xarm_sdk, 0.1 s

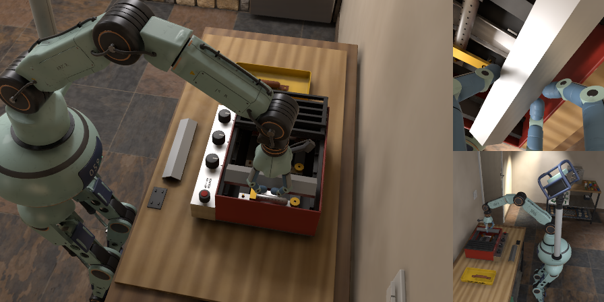R 606 -70 994, 0 5 -100, 0 -100 -5, 44, tips 0 -43 146, 12 20 141, -13 20 141. Base. Camera 634 -758 1954, -12 62 -77, 98 20 0
arm.set_servo_cartesian([606.3, -69.9, 993.7, -177.1, -0.1, -0.1])
arm.set_gripper_position(265)
arm.move_thumb(0.0, -43.1, 146.3)
arm.move_index(12.0, 20.3, 141.0)
arm.move_middle(-12.5, 20.2, 141.0)
base.move(0.0, 0.0, 0.0)

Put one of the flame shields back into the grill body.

arm.set_servo_cartesian([605.9, -71.0, 990.7, -177.0, -0.2, -0.1])
arm.set_gripper_position(178)
arm.move_thumb(0.0, -6.9, 134.1)
arm.move_index(-0.9, -0.7, 129.8)
arm.move_middle(0.3, 0.3, 130.3)
